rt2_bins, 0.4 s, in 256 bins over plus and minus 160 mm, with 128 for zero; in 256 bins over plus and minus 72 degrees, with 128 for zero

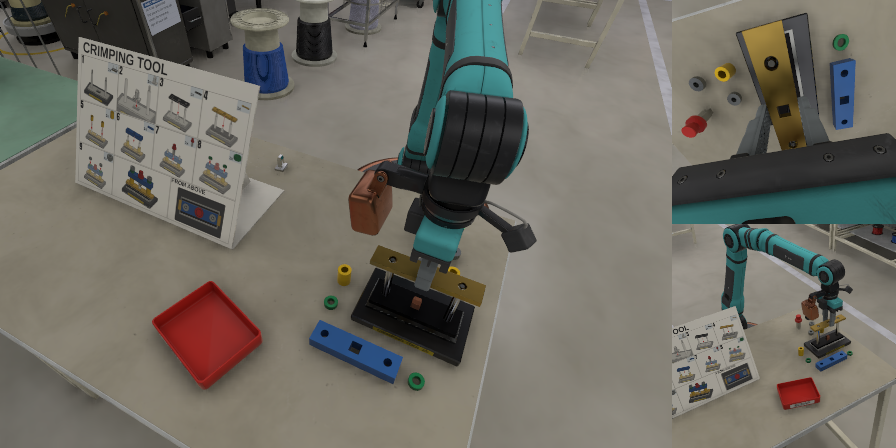R 737 191 128, 0 0 -100, 100 5 0, 34. Base. Camera 1091 219 564, -61 -31 -73, -48 88 3

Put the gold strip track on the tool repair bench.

0 180 126 128 128 128 128 200 128 128 128
